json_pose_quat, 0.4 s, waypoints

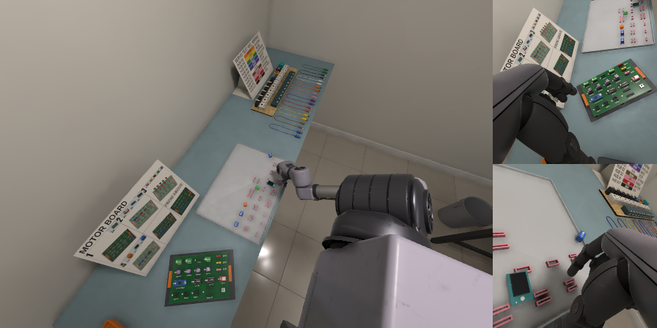R 207 -524 72, -1 -1 -100, 64 -77 0, 52, tips 15 -9 124, 23 73 126, 5 44 74, -11 40 66, -27 38 59. L 346 280 370, -23 8 -97, -55 81 20, 96, tips 15 12 123, 26 -105 124, 5 -106 125, -16 -106 122, -40 -102 103. Base. Head -64 60. Camera 189 -60 936, 22 -45 -87, -90 -44 0
{"right": {"position": [0.207, -0.524, 0.072], "rotation": [0.001, 0.940, 0.342, -0.006], "gripper": 0.052, "thumb": [0.015, -0.009, 0.124], "index": [0.023, 0.073, 0.126], "middle": [0.005, 0.044, 0.074], "ring": [-0.011, 0.040, 0.066], "little": [-0.027, 0.038, 0.059]}, "left": {"position": [0.346, 0.280, 0.370], "rotation": [0.100, 0.297, -0.947, -0.073], "gripper": 0.096, "thumb": [0.015, 0.012, 0.123], "index": [0.026, -0.105, 0.124], "middle": [0.005, -0.106, 0.125], "ring": [-0.016, -0.106, 0.122], "little": [-0.040, -0.102, 0.103]}, "base": [0.000, 0.000, 0.000], "head": [-1.118, 1.049]}

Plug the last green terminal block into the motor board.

{"right": {"position": [0.287, -0.449, 0.072], "rotation": [0.000, 0.817, 0.576, -0.001], "gripper": 0.042, "thumb": [0.015, 0.002, 0.124], "index": [0.023, 0.071, 0.126], "middle": [0.005, 0.043, 0.074]}}
